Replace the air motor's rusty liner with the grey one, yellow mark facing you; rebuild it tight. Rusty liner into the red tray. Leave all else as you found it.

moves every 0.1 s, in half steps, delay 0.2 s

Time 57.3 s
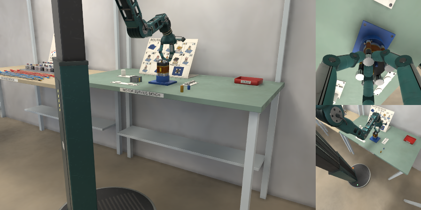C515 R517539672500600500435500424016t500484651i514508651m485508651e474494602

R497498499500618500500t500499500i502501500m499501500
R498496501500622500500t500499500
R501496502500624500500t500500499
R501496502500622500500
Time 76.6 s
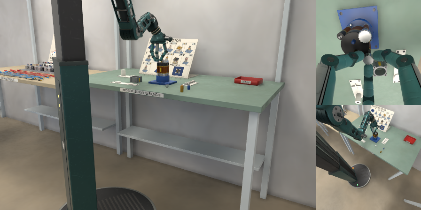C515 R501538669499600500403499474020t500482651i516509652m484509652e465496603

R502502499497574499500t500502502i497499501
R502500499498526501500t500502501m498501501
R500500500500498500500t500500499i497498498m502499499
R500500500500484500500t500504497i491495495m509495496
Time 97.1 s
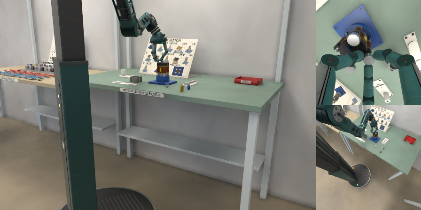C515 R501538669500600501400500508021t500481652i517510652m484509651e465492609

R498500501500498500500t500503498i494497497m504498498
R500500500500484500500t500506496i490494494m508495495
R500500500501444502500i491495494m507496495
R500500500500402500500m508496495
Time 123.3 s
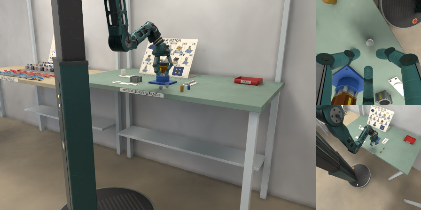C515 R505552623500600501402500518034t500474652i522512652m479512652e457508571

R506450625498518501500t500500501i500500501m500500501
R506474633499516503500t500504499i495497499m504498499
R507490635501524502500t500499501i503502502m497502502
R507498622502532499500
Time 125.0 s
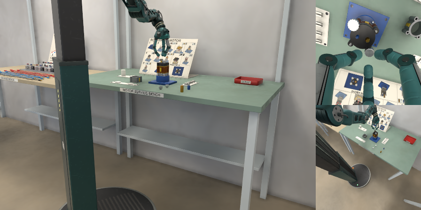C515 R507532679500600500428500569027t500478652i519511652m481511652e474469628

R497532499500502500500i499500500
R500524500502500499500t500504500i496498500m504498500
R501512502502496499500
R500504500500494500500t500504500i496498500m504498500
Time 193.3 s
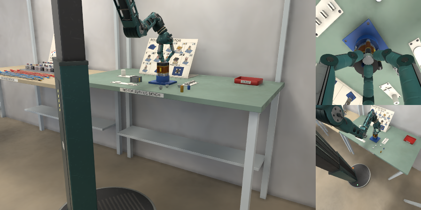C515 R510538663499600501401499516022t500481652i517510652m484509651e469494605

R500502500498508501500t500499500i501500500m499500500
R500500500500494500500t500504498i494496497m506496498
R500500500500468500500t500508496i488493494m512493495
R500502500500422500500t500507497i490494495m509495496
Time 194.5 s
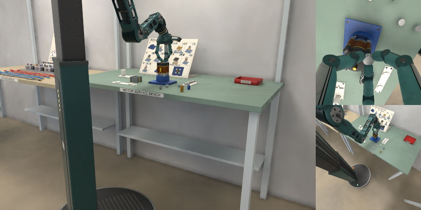C515 R511538663500600499427500432016t500484651i514508651m486508651e469499595

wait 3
R500502500
hold
hold
R500502500500506500500t500505498i493496497m507496497
R502502499500518500500t500502499i498498499m502499499
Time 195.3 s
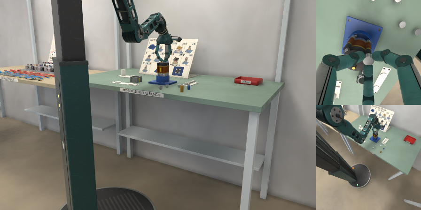C515 R511538663500600500428500430016t500484651i514508651m486508651e469500594

R500502500500558500500t500499500i501500500m499500500
R500502500500598500500t500499500i501501500
R500498500500622500500t500498500i502501500m499501500
R501496502500626500500
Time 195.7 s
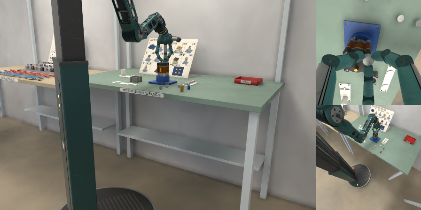C515 R510539663499600500412500452019t500482652i515509652m484509651e469499596

R501496502500628500500
R501498502497618499500t500501501i499500501m501500501
R502500499497574499500t500503501i497499501m502499501
R500502500m503498501
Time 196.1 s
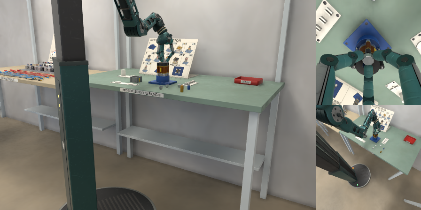C515 R510538663499600501407499537022t500481652i516510652m483510651e470493606

R500502500500498500500t500503498i495497497m504497497
R500502500500484500500t500506496i490494494m509495495
R500502500501444502500t500508495i488493493m511494493
R500500500501402502500t500506497i491495495m509495495
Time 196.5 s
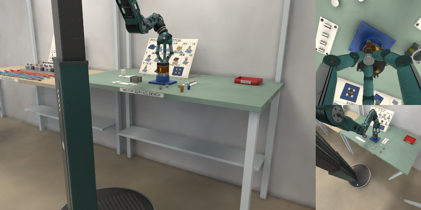C515 R511538663500600500417500556018t500483652i515509653m485509652e472488611

R500500500500378500500
R500498500502374499500t500507497i489494494m510494495
R499500498502374499500t500508496i488493493m512493494
R499500498502384499500t500507497i490494495m509494495
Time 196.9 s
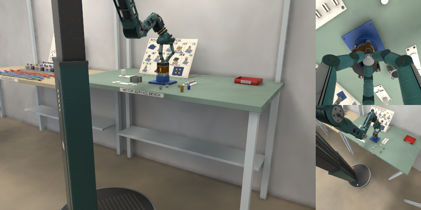C515 R511539663499600500400499490016t500484651i514508652m486508651e469495603

R500498500501430497500t500502499i497498498m503498498
R500498500502486499500t500499500i501500500m499500500
R499500498500552500500t500498500i501501500m499501500
R499500498499598503500i501501500
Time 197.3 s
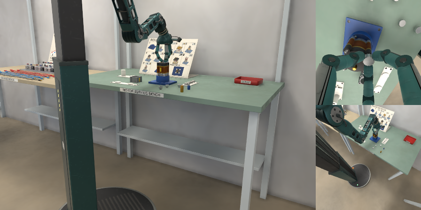C515 R511539663500600500426500433018t500483651i515509652m485509651e469500595

R500498500500622500500
R501496502500626500500
R501498502499628498500
R501500502498618501500t500497501i499499501m498501501
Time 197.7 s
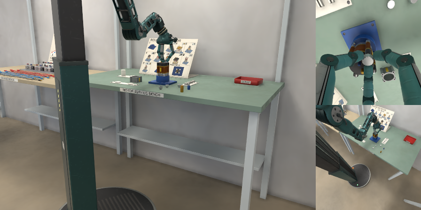C515 R510538662499600501400499494021t500481651i516509652m484509651e468497600

R502500499497574499500t500499501i498499500m501500500
R502500499t500505498i492496496m507496497
R500502500500498500500t500511495i486492492m514492493
R500500500501484502500t500511495i485491491m514492492
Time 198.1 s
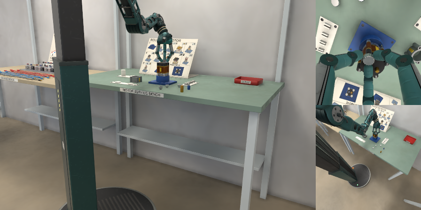C515 R511538663500600500417500556021t500480652i516509652m484509652e472488611

R500500500501444502500t500505498i491495495m508495496
R500500500500402500500
R500500500500378500500
R499500498502374499500t500506497i489494494m510495495
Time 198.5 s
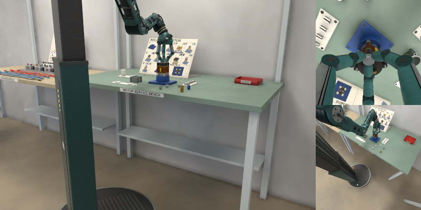C515 R511539663499600500406499534017t500484650i515508651m486508651e471490609

R499500498502374499500t500507497i488493493m511494494
R500500500502382499500t500508496i486492492m513493493
R502498499502424499500
R502498499502468499500
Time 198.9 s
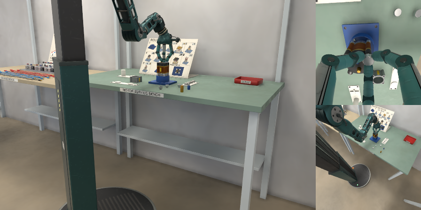C515 R511539663500600500414499449016t500484650i514508651m486508651e468498598

hold
hold
R500500500500508500500t500506498i490494495m510495495
R500500500500520500500t500502499i496498498m503498498
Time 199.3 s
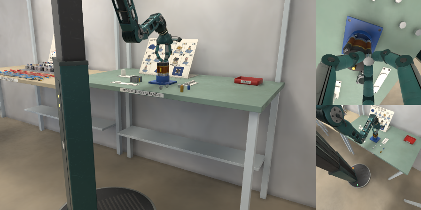C515 R511539663500600500429500430016t500484650i514508651m486508651e469500594

R499500498498558501500t500499500i501500500m499500500
R499500498498598501500
R500498500500622500500
R501496502500626500500
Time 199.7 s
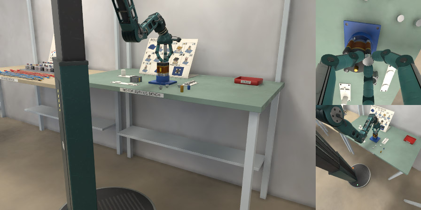C515 R511539662500600500417500444018t500483651i515508651m485509651e468499596

R501496502500626500500
R501500502499618498500t500496501i500500501m498501501
R500502500497574499500t500500501i498499499m502499499
R500502500498526501500t500505498i492495496m508495496
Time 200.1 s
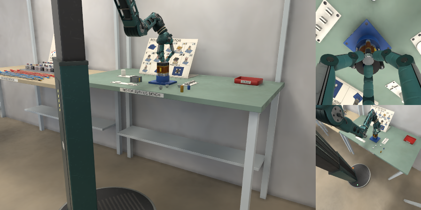C515 R511538663499600501407499537020t500482651i516509651m484509651e470492607

R500502500500498500500t500511495i486492492m514492492
R500500500500484500500t500510496i486492493m513492493
R500500500500444500500t500508497
R500500500501402502500
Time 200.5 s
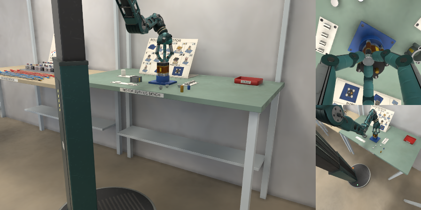C515 R511539663500600500416500555016t500484650i514508651m486508650e471488611

R500500500501378502500
R500500500500374500500t500508496
R500500500502374499500
R500500500502384499500t500506497i490494494m509495495
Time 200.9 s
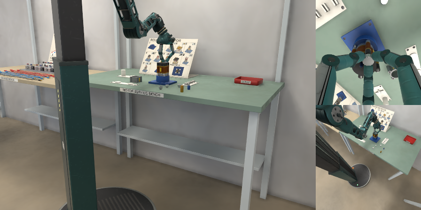C515 R511539663499600499400499490016t500484651i514508651m486508650e469495603

R502498499502430499500t500502499i496498498m503498498
R500500500502486499500t500499500i501500500m499500500
R500500500500552500500t500499500m499500500
R499500498500598500500t500499500
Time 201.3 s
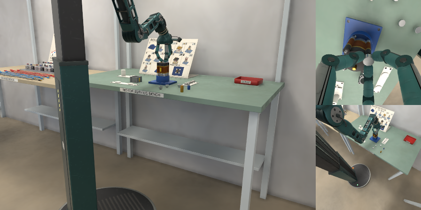C515 R511539663500600500426499433017t500483651i514508651m485509651e469499595

R500498500500622500500
R500496500500626500500
R501496502497628499500
R501500502497618499500t500499501m500500501
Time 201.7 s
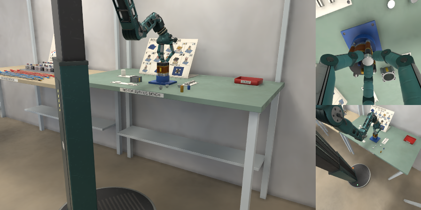C515 R510538663499600501400499494020t500481651i515509651m484509651e468497600

R502502499497574499500t500504499i494496497m506497498
Rt500509496i487493493m511493494
R500500500498500501500t500510495i485491492m513493493
R500500500500484500500t500504498i491495496m507496496
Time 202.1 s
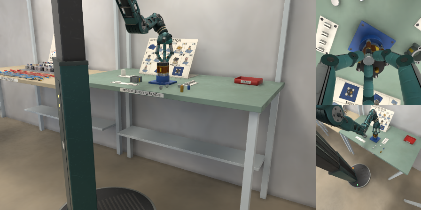C515 R511539663500600500417500556018t500483651i515509651m485509651e471489611

R500500500501444502500
R500500500501402502500
R500500500500380500500
R499500498502374499500t500506498i489494495m509495496
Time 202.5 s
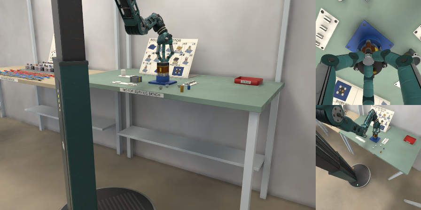C515 R511539663499600500406499534017t500483651i515508651m486508650e471490609

R499500498502374499500t500507497i488493494m510494495
R502500499502382499500t500509496i487492493m512493494
R502500499501424497500
R502500499501468497500
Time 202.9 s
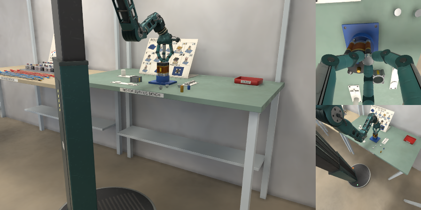C515 R510538663499600500414499449017t500483651i514508651m486508651e468498598

R500500500500494500500t500508496m512493493
Rt500504498i491495496m507496496
Rt500503499i493496497m505497498
R502500499500506500500t500501499i498499499m502499499
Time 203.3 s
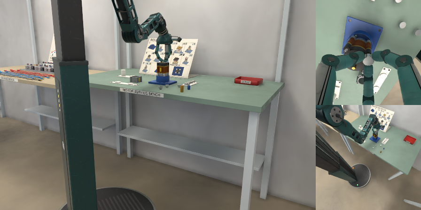C515 R511538663500600500429500430016t500483651i514508651m486508651e469500594

R500500500500520500500t500500499i500500499m499500500
R500502500498558501500t500499500i501501500
R500502500498598501500
R500498500500622500500
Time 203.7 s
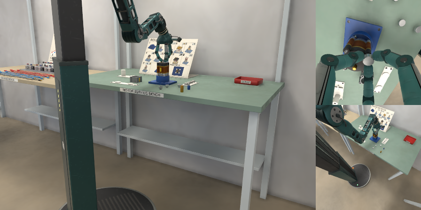C515 R511538663500600500425500434019t500482651i515509651m484509651e469500595

R501496502500626500500
R501496502499626498500
R501498502499618498500t500500501i500500501m498501501
R500500500499574498500t500502501i502501501
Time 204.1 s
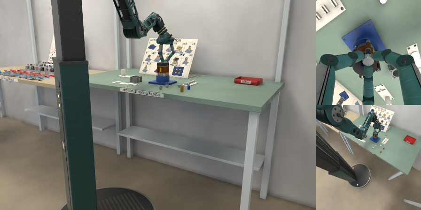C515 R511538663499600501401499516020t500481651i516509651m484509651e469495603

R500502500
R500502500499498503500t500501499i496498498m503498499
R500502500499484503500t500505497i490494495m509495496
R500502500500446500500t500510495i485491492m514492493
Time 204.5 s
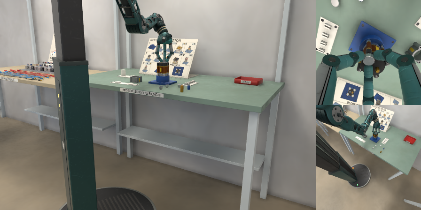C515 R511538663501600500417500556021t500483652i517510652m483510652e471488611

R498502501500404500500t500510495i485491492m514492492
R500500500500378500500m513493493
R499500498500372500500
R499500498502372499500i486492493
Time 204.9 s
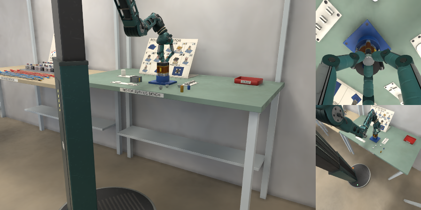C515 R511539663499600499401499513016t500484651i514508651m486508650e470492607

R500500500502382499500t500507497i490494495m509494495
R500500500502430499500t500503499i496498499m503498499
R500500500502488499500t500499500i501500500m499500500
R499500498501552502500t500499500
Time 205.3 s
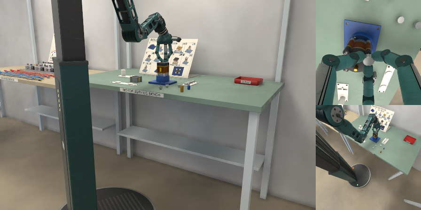C515 R511539663500600499419499441016t500484651i514508651m486508651e469499596

R500502500501598502500i501500499m500500499
R500498500500622500500t500500499
R501496502499626498500
R501496502499626498500
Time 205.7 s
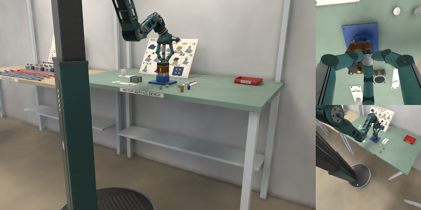C515 R510539662499600500408499462020t500482651i515509651m484509651e468498598

R501500502500618500500t500497502i501500502m497502502
R502500499500574500500i499499502
R502502499t500497501i498499501
R500502500498498501500t500503499i496498498m503498499
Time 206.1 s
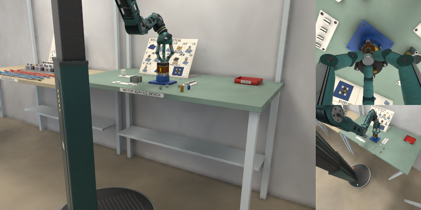C515 R511538663500600501415499553023t500480652i516510652m483510651e471490610

R500502500498484501500t500509497i490494495m509495496
R501502502500444500500t500513494i485491491m515491492
R501500502500402500500
R500500500502378499500t500507497i488493493m510494495
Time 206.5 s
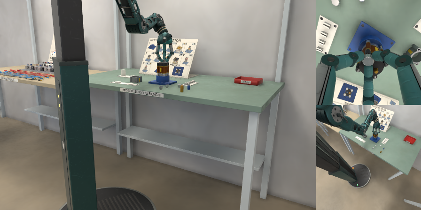C515 R510539663500600500413500550017t500483651i514508652m485509651e471489611

R500500500502374499500t500508496i487492492m512493494
R500500500502374499500t500509496i486492492
R500500500500382500500m513493493
R502498499502422499500
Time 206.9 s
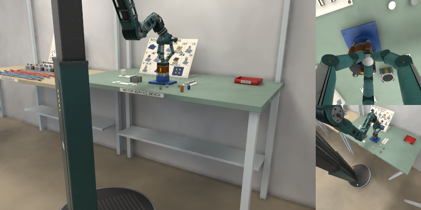C515 R510539663499600500405499469016t500483651i514508651m486508651e468497600

hold
Rt500507497i489493494m510494495
Rt500505498i491495495m508496496
hold
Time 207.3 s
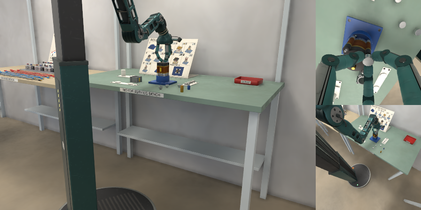C515 R511539663500600500429500430016t500483651i514508651m486508651e469500594

hold
R500500500500506500500t500503499i495497498m504498498
R500500500500518500500t500501500i499500500m501500500
R500500500498558501500t500499500i501500500m499500500
R500500500498598501500t500498500i501501500
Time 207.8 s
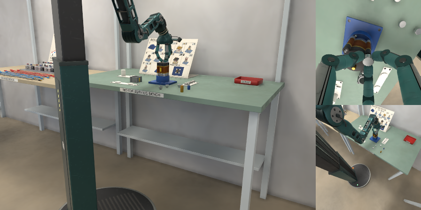C515 R511539663500600500426500432018t500483651i514508652m485509651e469500594

R499498503500622500500
R499496503500626500500
R501498502497626499500t500501500
R500500500497618499500t500500501i498499500m500500501
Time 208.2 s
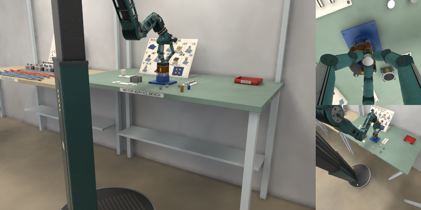C515 R510538663499600501400499494021t500481651i516509652m484509651e468497600

R502502499497576499500t500503501i501500500m502499501
R502502499500526500500
R500502500501498502500t500503499i494497498m504498498
R499500498500484500500t500506496i488493494m508495495
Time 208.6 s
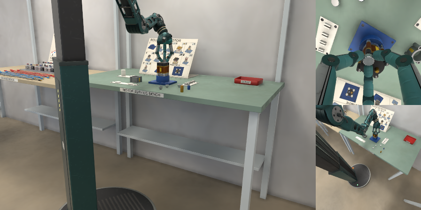C515 R511538663500600500418500557020t500482652i516509652m485509652e471488611

R500500500498446501500t500506496m509495494
R500500500500402500500m509495495
R499500498500378500500
R499498498502374499500t500507497i489493494m509495495
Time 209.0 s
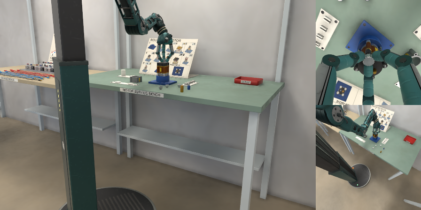C515 R511539663499600500406500534016t500483651i515508652m486508651e471490609

R499500498500374500500t500508496i487493493m511494494
R500498500502384499500t500507497i490494495m509495495
R502498499502428499500t500502499i497498499m503498499
R502498499502486499500t500499500i501500500m499500500
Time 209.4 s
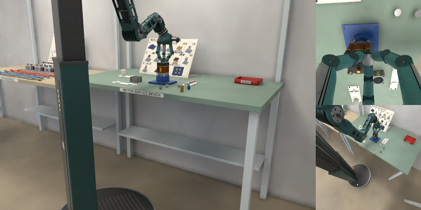C515 R511539663500600499414499449016t500484651i514508651m486508651e468498598

R499500498500552500500t500498500i501501500m499501500
R500500500501600502500
R499498503500622500500
R501496502500626500500i501500500
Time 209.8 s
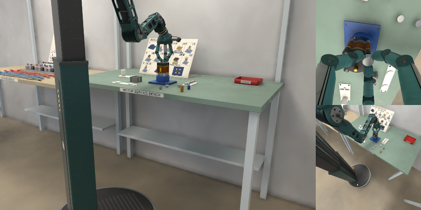C515 R511539662500600500417500444020t500482651i515509652m484509652e468499596

R500498500498626501500
R500500500498618501500t500500501i501501500m500500501
R500500500497574499500t500502501m502499501
R502502499t500503501i501501501
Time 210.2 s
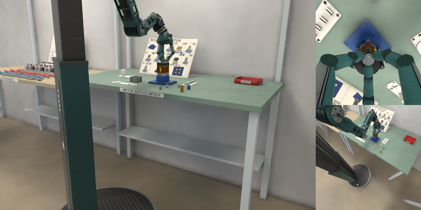C515 R511538663499600501407499537021t500481651i516509652m484509651e470492607

R499502498500498500500t500502499i496498499m503498499
R499500498500484500500t500505497i491495496m507496496
R498500501500446500500t500505497i490494496m508495496
R498500501498404501500t500506497i491495495m510494494
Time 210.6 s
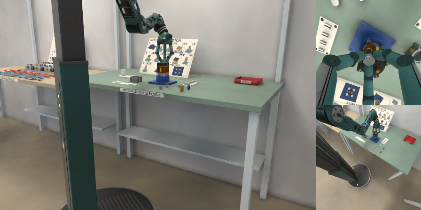C515 R511538663500600501416500555019t500483652i516509652m485509652e472488611

R499500498500378500500t500507497i490494495
R499500498500372500500t500508496i489494494m511494494
R499500498502372499500t500509496i487493494m512493493
R499500498502382499500t500510495i486492492m514491492
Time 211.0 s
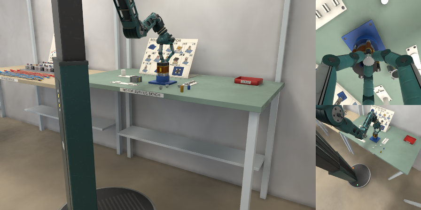C515 R511539663499600500400499491017t500484651i515509651m486508651e469495604

R501498497502424499500
R502498499502468499500m514491492
Rm514491492
hold
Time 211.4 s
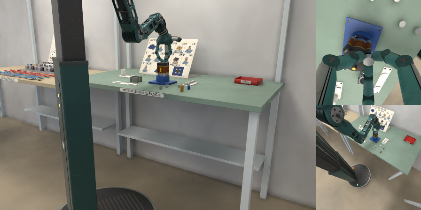C515 R511539663500600500428500431016t500484651i515508651m486508651e469500595

hold
Rt500506497i491495495m509494495
Ri491495496m509493495
R501498497m509493495
Rt500507497i490494495m510493494
Rm510493494
Rt500508496i489493494m511492493
Rt500509496i487492493m513491492
